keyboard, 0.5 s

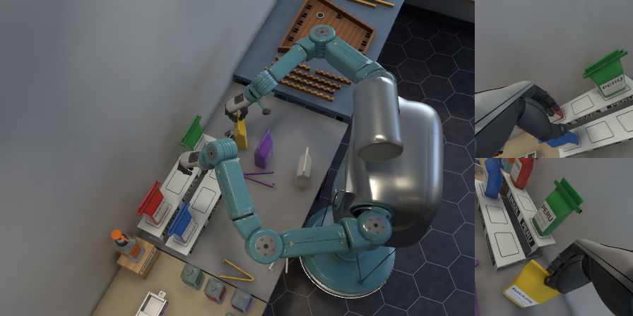R -90 1454 905, 0 100 1, -100 0 -3, 2, tips 15 37 124, 21 54 126, 4 55 125. L -210 1292 614, 1 100 1, 98 -1 -19, 28, tips 15 -25 125, 21 -69 126, 4 -68 125. Base. Camera 1641, -6 89 45, 100 6 0

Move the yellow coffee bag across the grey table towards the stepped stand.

R> a1 f13 e1 x2
